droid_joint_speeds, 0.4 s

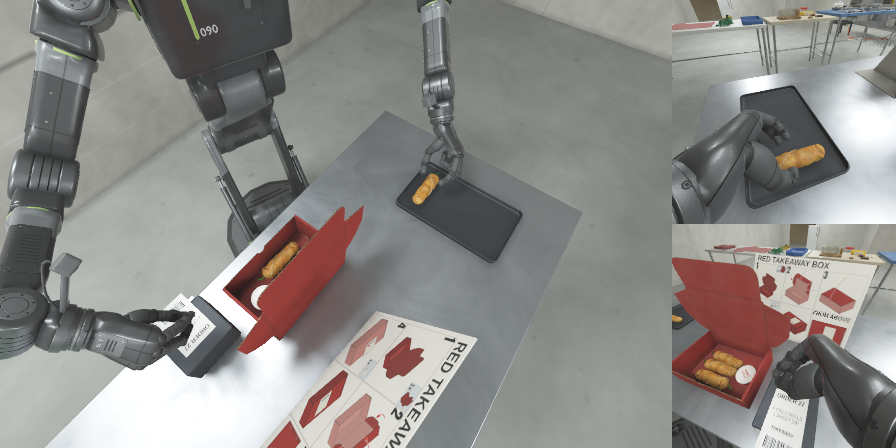R joints 34 41 -10 71 85 -81 -14, 509 -321 173, -22 53 -82, 92 39 0, 0, tips 15 41 124, 24 50 125, 6 50 125, -10 41 61, -22 40 55. L joints 17 74 -52 101 31 -15 89, 432 353 57, 20 -52 -83, -94 -35 0, 43, tips 15 -18 124, 24 -75 125, 6 -75 125, -10 -40 66, -22 -39 59. Torso joints 383. Base. Camera 754 -154 747, -42 25 -87, 51 86 0

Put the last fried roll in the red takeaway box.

[0.00, 0.00, 0.00, 0.00, 0.00, 0.00, 0.00, 1.00, 0.000, 0.000, 0.000, 0.000, 0.000, 0.000, 0.000, 0.000, 0.000, 0.000, 0.000, 0.000, 0.000, 0.000, 0.000, -0.04, -0.28, 0.04, -0.17, -0.16, -0.05, -0.02, 0.56, 0.000, 0.000, 0.000, 0.000, 0.000, 0.000, 0.000, 0.000, 0.000, 0.000, 0.000, 0.000, 0.000, 0.000, 0.000, 0.000, 0.000, 0.000, 0.000]
